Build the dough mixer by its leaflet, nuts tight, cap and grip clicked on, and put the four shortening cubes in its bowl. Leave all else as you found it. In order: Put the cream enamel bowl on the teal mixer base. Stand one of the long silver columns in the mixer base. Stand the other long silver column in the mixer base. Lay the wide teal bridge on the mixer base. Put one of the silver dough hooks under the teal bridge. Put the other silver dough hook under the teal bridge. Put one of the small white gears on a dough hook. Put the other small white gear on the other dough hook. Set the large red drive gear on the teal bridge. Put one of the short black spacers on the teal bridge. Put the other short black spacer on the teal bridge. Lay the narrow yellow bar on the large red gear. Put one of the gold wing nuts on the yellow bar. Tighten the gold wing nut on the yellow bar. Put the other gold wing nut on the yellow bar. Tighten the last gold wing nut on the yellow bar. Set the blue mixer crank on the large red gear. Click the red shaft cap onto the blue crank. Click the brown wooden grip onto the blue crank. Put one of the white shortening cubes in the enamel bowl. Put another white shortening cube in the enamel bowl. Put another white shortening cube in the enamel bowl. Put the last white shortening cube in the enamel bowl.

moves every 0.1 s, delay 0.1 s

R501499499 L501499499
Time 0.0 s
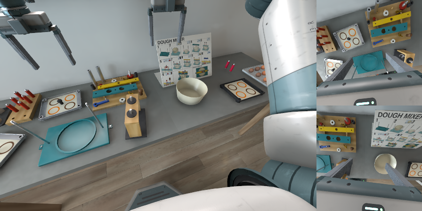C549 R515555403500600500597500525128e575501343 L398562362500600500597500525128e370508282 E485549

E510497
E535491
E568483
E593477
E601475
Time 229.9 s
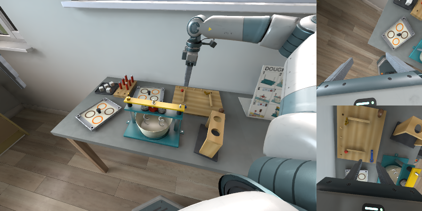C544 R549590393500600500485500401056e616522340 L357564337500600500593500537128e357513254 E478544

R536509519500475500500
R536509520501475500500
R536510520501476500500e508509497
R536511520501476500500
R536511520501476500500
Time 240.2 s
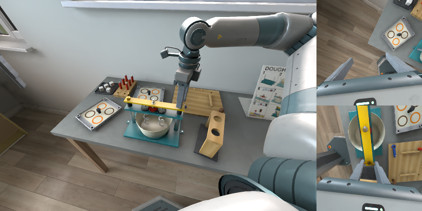C544 R530585343500600499547500588040e615519340 L357563338500600500593500537128e357513254 E478544

hold
R501500499500522500500e498495499
R501500499500544500500
R501500499501561499500
R501500499501566499500e497490498
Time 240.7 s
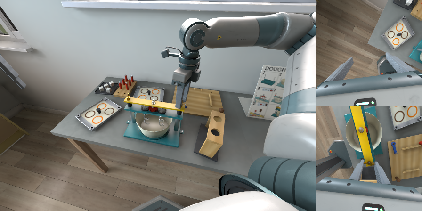C544 R530586343500600499570500571040e615517339 L357564338500600500593500537128e357513254 E478544

R501500499500568499500
R501500499500568499500e497487497
R501500499500569499500
R501500499500569499500e496487497
R501500499500569499500
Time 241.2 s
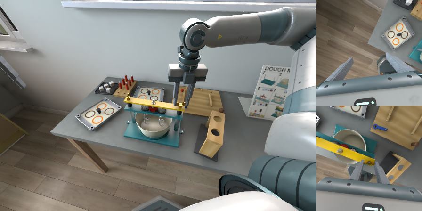C544 R530586343500600500598500482040e615513338 L357564338500600500593500537128e357513254 E478544

R501500499500569499500e495487497
R501500499500569499500
R501500499500569499500e495486496
R501500499500569499500
R501500499500569499500e494485496
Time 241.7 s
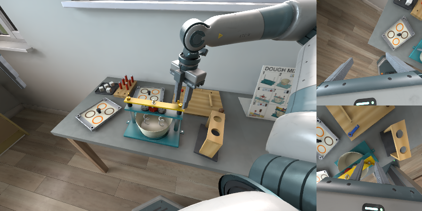C544 R530586343500600500538500408040e615508335 L357564338500600500593500537128e357513254 E478544

R501500499500568499500
R501500499500568499500e494485496
R501500499499569499500
R501500499499569500500e494484494
R501500499500569500500
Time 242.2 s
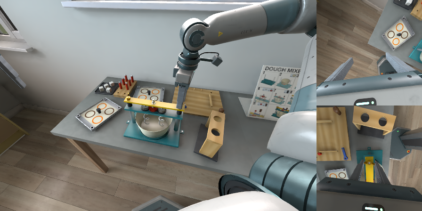C544 R530586343500600500444500417040e613502333 L357563338500600500593500537128e357513254 E478544

R501500499500569500500
R501500499500569500500e492483494
R501500499500569500500
R501500499500569500500e491480492
R501500499500569500500
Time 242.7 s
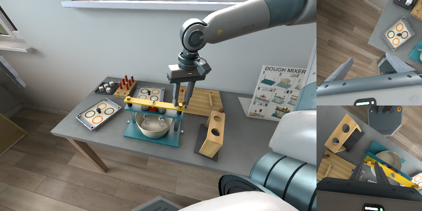C544 R530586343500600500400500502040e611495330 L357564338500600500593500537128e357513254 E478544

R501500499500568500500
R501500499500568500500e488479491
R501500499500569500500
R501500499500565500500
R501500499500547500500
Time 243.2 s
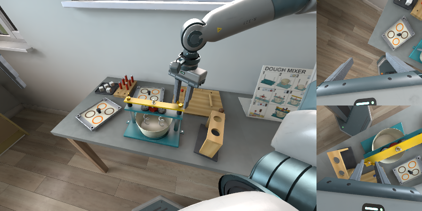C544 R530586343500600500447500585040e607486325 L357564338500600500593500537128e357513254 E478544

hold
hold
hold
hold
R501500499500500500500
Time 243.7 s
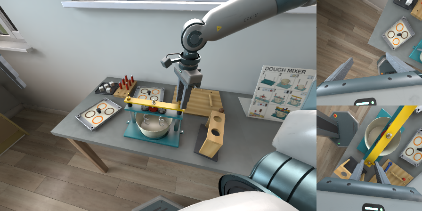C544 R530586343500600500476500597040e606484324 L357564338500600500593500537128e357513254 E478544

hold
R501500499500500500514
hold
hold
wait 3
R500502499
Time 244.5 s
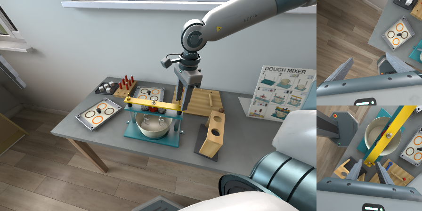C544 R530586343500600500476500597054e606484324 L357564338500600500593500537128e357513254 E478544

R500504499e498506506
R500506499e500510509
R500506499501496500500e504517512
R500504499500478500500e513537521
R500502499500457500500e519554528
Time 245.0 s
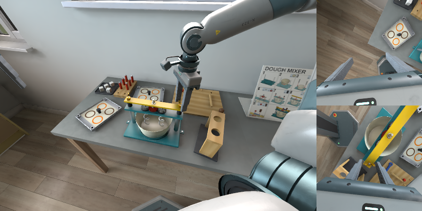C544 R530588342500600500469500595054e608489328 L357564338500600500593500537128e357513254 E478544

R501500500500442500500
R502500501500436500500
R501499500500434500500
R500499499500433500500
R500499498500433500500
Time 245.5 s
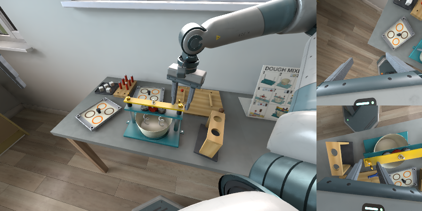C544 R530588343501600500407501536054e613505335 L357563338500600500593500537128e357513254 E478544

R501500499500433500500e502514506
R501500499500433500500
R501499499500432500500
R500499499500432500500e501513506
R500499499499432500500
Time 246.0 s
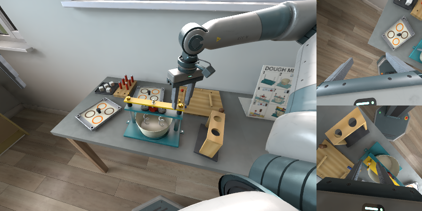C544 R530588343501600501418501443054e614510337 L357563338500600500593500537128e357513254 E478544

R500500499499433500500e500510505
R500499499499433500500
R501499499500433500500
R501499499500433500500e500510504
R501500499500432500500
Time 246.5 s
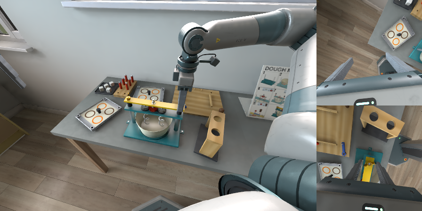C544 R530588343500600500501500400054e615515339 L357563338500600500593500537128e357513254 E478544

R501500499500432500500
R500499499500432500500e499510505
R500499499500433500500
R500499499500433500500e498508504
R500500499500433500500
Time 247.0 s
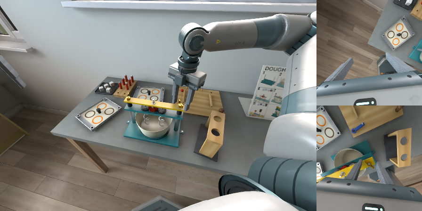C544 R530589343500600500583500444054e615519340 L357564338500600500593500537128e357513254 E478544

R500500499500433500500e497509504
R501499499500432500500
R501499499500432500500e498507503
R501499499500436500500
R500499499500454499500
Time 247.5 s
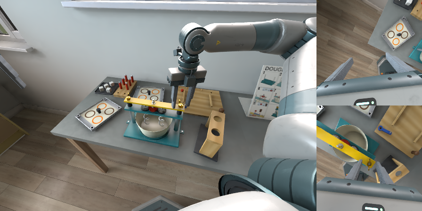C544 R530589343500600500593500537054e615523341 L357563338500600500593500537128e357513254 E478544

hold
hold
R500499499500498500500
hold
R501499499500500500460
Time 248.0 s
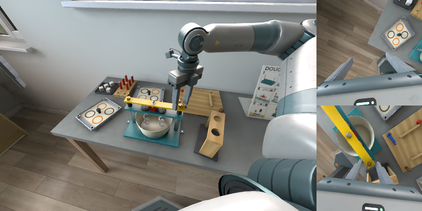C544 R530588343501600500583500556054e615523342 L357564338500600500593500537128e357513254 E478544

R501499499500500500460
R501500499500500500460
R500500499500500500489
hold
hold
R500500499500522500500
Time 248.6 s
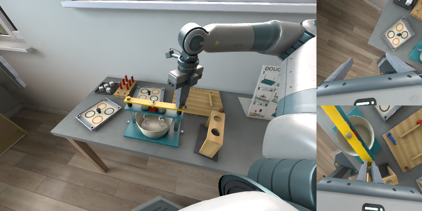C544 R530588343501600500583499556015e615523342 L357563338500600500593500537128e357513254 E478544

R500500499500543500500e500495499
R500500499500560501500
R500500499500565500500e500492498
R500500499501567500500
R500500499501568500500e499491498
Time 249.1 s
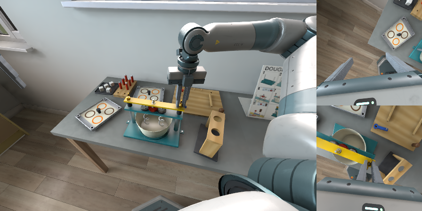C544 R530588343501600500599499484015e615521341 L357563338500600500593500537128e357513254 E478544

R500500499501568500500
R500500499500568500500e499489497
R500500499501567500500
R500500499501567500500
R500500499501567500500e499490497
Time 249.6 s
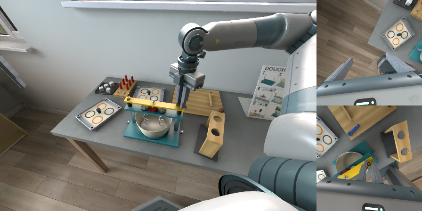C544 R530589343501600500542500409015e615517339 L357564338500600500593500537128e357513254 E478544

R500500499501568500500
R500500499501568500500e498489497
R500500499501568500500
R500500499501567500500e498489497
R500500499501567500500
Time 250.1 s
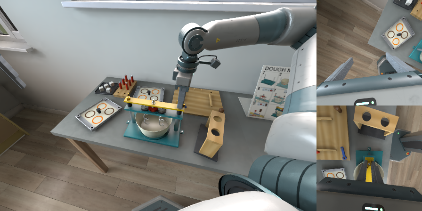C544 R530589343500600500448500414015e614513338 L357563338500600500593500537128e357513254 E478544

R500500499501567500500e497487496
R500500499501568500500
R500500499501568500500
R500500499501568500500e496487496
R500500499500567500500
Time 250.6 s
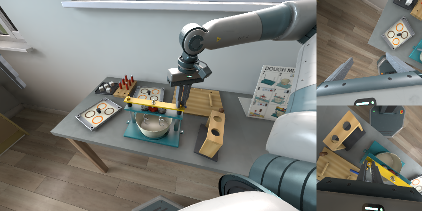C544 R530589342500600500400500495015e614508336 L357564338500600500593500537128e357513254 E478544

R500500499500567500500e494485495
R500500499500567500500
R500500499500568500500
R500500499500568500500e493485496
R500500499500564500500
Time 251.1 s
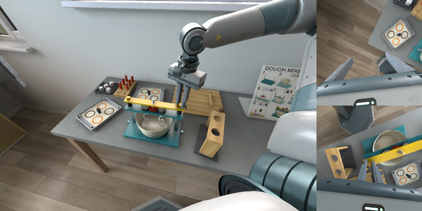C544 R530589343500600500439500579015e613502333 L357563338500600500593500537128e357513254 E478544

R500500499500546500500
hold
hold
R501500499500503500500
hold
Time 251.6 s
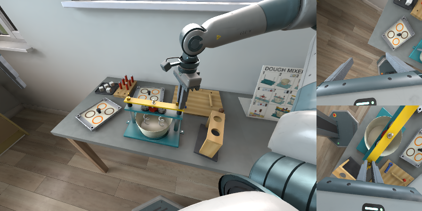C544 R530589343500600500476500597015e612499332 L357564338500600500593500537128e357513254 E478544

hold
hold
R500500499500499500535
hold
hold
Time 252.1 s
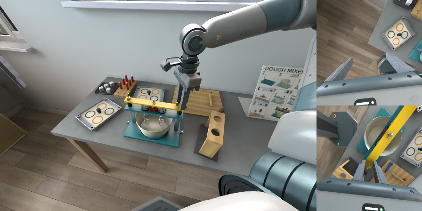C544 R530589342500600500476500597050e612499332 L357564338500600500593500537128e357513254 E478544

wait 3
R501499499
R501499500500496500500
R501499500500478500500
R501499499500457500500e500509505
R501499499500441500500
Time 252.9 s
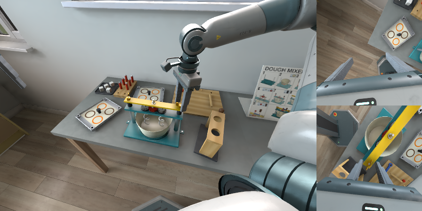C544 R530589343500600500463500593050e612501333 L357564338500600500593500537128e357513254 E478544

R501499499500435500500
R501499499500433500500e502514507
R501500499500432500500
R500499499500431500500
R500500499500431500500e501513506
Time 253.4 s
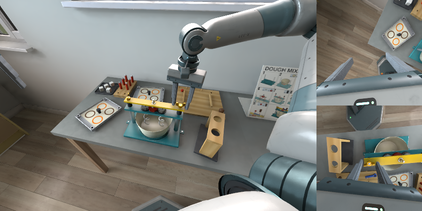C544 R530589343500600500403500526050e614507335 L357564338500600500593500537128e357513254 E478544

R500499499500431500500
R501499499500432500500
R501499499500432500500e501512505
R501500499500432500500
R500500499500431500500e500510505
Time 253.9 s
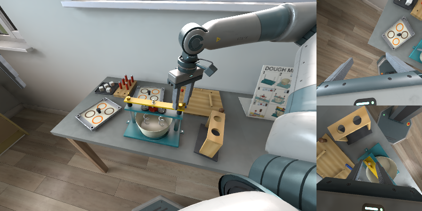C544 R530588343501600500426501433050e614511337 L357563338500600500593500537128e357513254 E478544

R500499499500431500500
R500499499500431500500e500510505
R501499499499432500500
R501499499499432500500e500510504
R501500499500432500500
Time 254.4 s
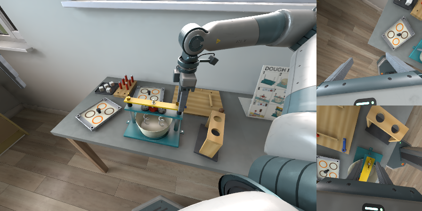C544 R530589343500600500515500401050e615516339 L357564338500600500593500537128e357513254 E478544

R500500499500431500500
R500499499500431500500e499510505
R500499499500431500500
R500499499500432500500e499508504
R501500499500432500500
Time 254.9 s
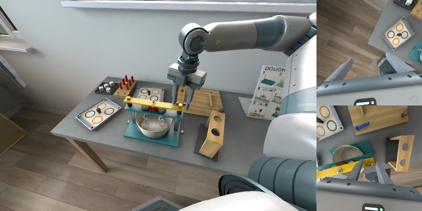C544 R530589343500600500591500459050e615521340 L357564338500600500593500537128e357513254 E478544

R501500499500432500500e498508503
R501499499500431500500
R500499499500431500500
R500499499500431500500e497508504
R501500499500432499500
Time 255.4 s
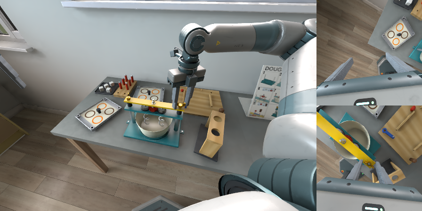C544 R530589343500600500585500553050e615524342 L357563338500600500593500537128e357513254 E478544

R501499499500432500500
R501499499500435500500e498508503
R500499499500453500500
hold
hold
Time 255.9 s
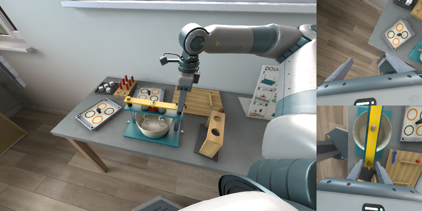C544 R530589343500600500515500599050e615527342 L357563337500600500593500537128e357513254 E478544

hold
hold
R501499499500500500460
R501499499500500500460
R501499499500500500462
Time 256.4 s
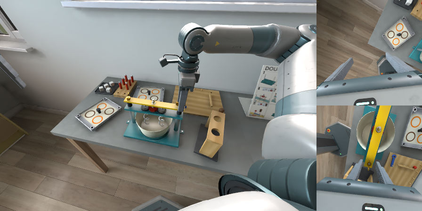C544 R530589343500600500510500599029e615527342 L357563337500600500593500537128e357513254 E478544

hold
hold
hold
R500499499501522500500
R500499499501544500500
R500500499501561500500e499492499
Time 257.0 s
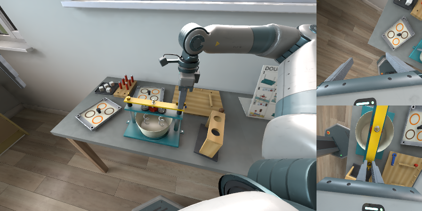C544 R530589342500600500530500595016e615526342 L357563338500600500593500537128e357513254 E478544

R500500499501566500500
R500500499501568500500
R501500500500568500500e499490497
R501500500500568500500
R501500500501569500500
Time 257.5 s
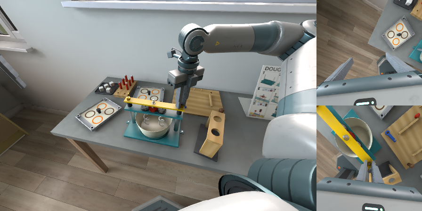C544 R530589343500600500596500530016e615523341 L357564338500600500593500537128e357513254 E478544

R501500500501569500500e498492498
R501500500500569500500
R501500500500568500500e497491498
R501500500500568500500
R501500500501569500500e498488497
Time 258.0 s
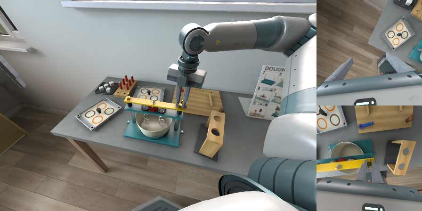C544 R530589343500600500577500437016e615519340 L357563338500600500593500537128e357513254 E478544

R501500500500569500500
R501500499500569500500
R501500499500568500500e497489497
R501500499500568500500
R501500499500569500500
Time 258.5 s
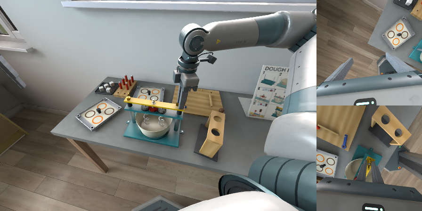C544 R530589343500600500489500401016e615515338 L357564338500600500593500537128e357513254 E478544

R501500499500569500500e498490497
R501500499500569500500
R501500499500568500500
R501500499500568500500e496488497
R501500499500569500500
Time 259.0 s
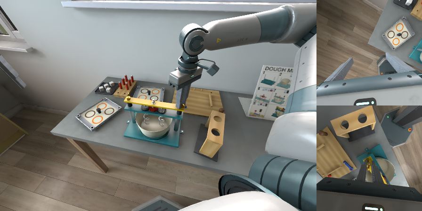C544 R530589343500600500411500454016e615510337 L357564338500600500593500537128e357513254 E478544

R501500499500569500500
R501500499500569500500e495487496
R501500499500568500500
R501500499500568500500
R501500499500569500500e494485495
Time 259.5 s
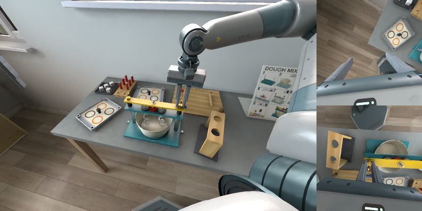C544 R530589343500600500413500549016e614505335 L357564338500600500593500537128e357513254 E478544

R501500499500569500500
R500500499500565500500
R500500499500547500500
hold
hold
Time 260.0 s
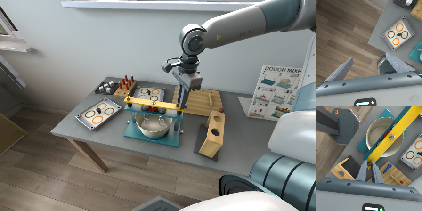C544 R530589343500600500474500597016e612500333 L357563338500600500593500537128e357513254 E478544

hold
hold
hold
R501500499500500500534
hold
hold
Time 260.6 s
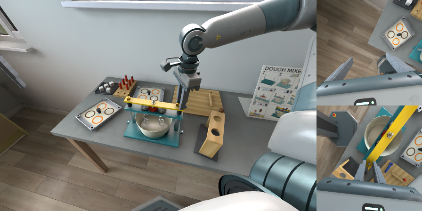C544 R530589343500600500476500597051e612500333 L357563338500600500593500537128e357513254 E478544

hold
R500499499
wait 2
R500499499500478500500e499503503
R501499499500456500500
R501499499500439500500
R501499500500434500500e502514507
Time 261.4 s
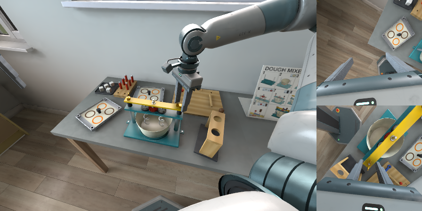C544 R530589343500600500449500586050e613502334 L357564338500600500593500537128e357513254 E478544

R501500499500432500500
R500499499500432500500
R500499499500431500500e501513506
R500499499500431500500
R501500499500432500500
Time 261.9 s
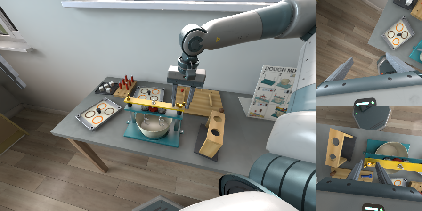C544 R530589343501600500400501506050e614508336 L357564338500600500593500537128e357513254 E478544

R501500499500432500500e501512505
R501500499500432500500
R500499499500431500500
R500499499499431500500e500510505
R500499499499431500500
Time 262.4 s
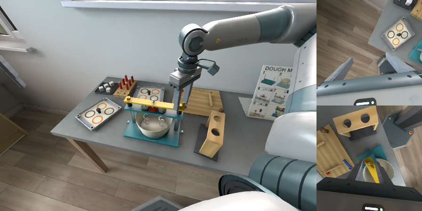C544 R530589343500600500440501420050e614513338 L357563338500600500593500537128e357513254 E478544

R501499499500432500500
R501499499500432500500e500511505
R501499499500432500500
R500499499500431500500e499509504
R500500499500431500500
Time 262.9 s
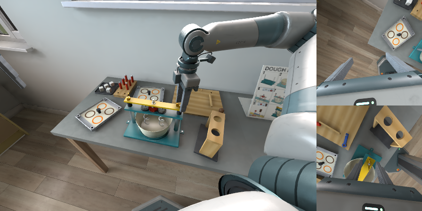C544 R530589343500600500534500406050e615518339 L357564338500600500593500537128e357513254 E478544

R500499499500431500500
R501500499500432500500e499510504
R500499499500432500500
R500499499500432500500e498508504
R500499499500431499500
